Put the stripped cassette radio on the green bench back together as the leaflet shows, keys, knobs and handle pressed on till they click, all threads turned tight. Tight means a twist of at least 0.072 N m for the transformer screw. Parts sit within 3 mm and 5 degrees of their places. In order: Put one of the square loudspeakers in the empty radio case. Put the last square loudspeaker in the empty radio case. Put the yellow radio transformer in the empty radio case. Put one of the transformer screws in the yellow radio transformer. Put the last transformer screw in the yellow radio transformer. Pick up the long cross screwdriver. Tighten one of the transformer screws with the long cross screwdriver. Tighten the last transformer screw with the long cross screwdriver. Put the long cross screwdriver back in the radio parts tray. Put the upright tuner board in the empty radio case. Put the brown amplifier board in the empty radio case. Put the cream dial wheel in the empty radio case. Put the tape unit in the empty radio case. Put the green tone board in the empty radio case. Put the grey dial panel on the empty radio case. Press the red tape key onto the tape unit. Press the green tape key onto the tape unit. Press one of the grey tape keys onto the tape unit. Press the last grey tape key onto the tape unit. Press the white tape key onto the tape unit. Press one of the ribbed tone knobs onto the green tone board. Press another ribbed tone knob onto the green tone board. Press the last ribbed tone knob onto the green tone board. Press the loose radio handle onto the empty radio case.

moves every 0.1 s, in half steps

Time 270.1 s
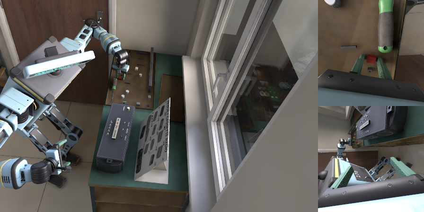C548 R427813435527552581517580443108e336796399 L475867631500600500404500530037e417797680

L500500500500500500478
hold
hold
hold
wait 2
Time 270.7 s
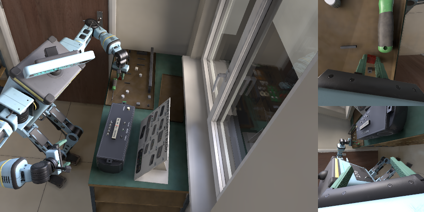C548 R427813435527552581517580443108e336796399 L475867631500600500404500529023e417797680

L500482500e497510500
L500462497e496510499
L500440492
L500428482
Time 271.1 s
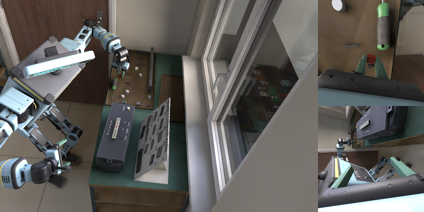C548 R427813435527552581517580443108e336796399 L475859630500600500404500530023e416798680

L501432466500498500500
L500442452
L499456432499496501500
L498468415499496501500
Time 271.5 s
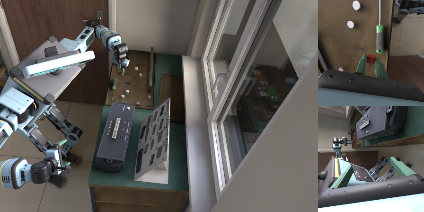C548 R427813435527552581517580443108e336796399 L475847622501600500404501528023e425797678

L497476398501496501500
L498480385500494500500
L497484380500494500500
L496484381500494500500e616484424
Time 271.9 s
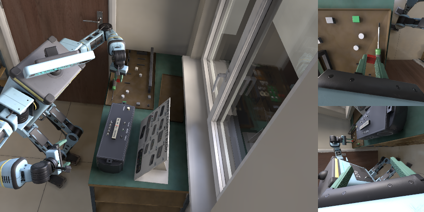C548 R427813435527552581517580442108e336796399 L474842599500600500403500524023e448796668

L496484381e608478414
L498484383497494500500e598476402
L498484383499494499500
L496482381500494500500
